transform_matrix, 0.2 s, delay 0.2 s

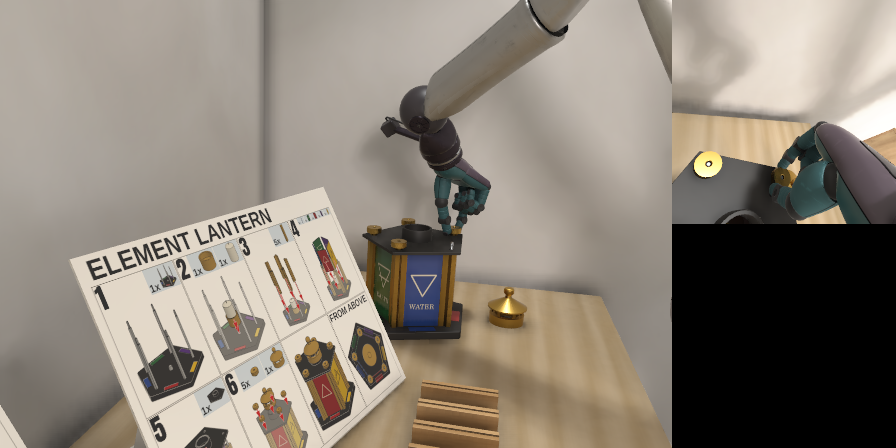R 452 -280 964, 1 0 -100, -62 -79 0, 8, tips 15 31 124, 17 63 125, 7 45 63, -10 43 56, -22 42 51. Base. Camera 432 821 1255, 20 -94 -26, -98 -21 3
matrix: 0.788 -0.615 0.007 0.452 -0.615 -0.788 -0.001 -0.280 0.006 -0.004 -1.000 0.964; gripper: 0.008; thumb: 0.015 0.031 0.124; index: 0.017 0.063 0.125; middle: 0.007 0.045 0.063; ring: -0.010 0.043 0.056; little: -0.022 0.042 0.051
base: 0.000 0.000 0.000

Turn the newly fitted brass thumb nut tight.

matrix: 0.789 -0.615 0.006 0.453 -0.615 -0.789 0.000 -0.280 0.005 -0.003 -1.000 0.964; gripper: 0.000; thumb: 0.018 0.041 0.121; index: 0.018 0.055 0.122; ring: -0.011 0.043 0.056; little: -0.021 0.041 0.051
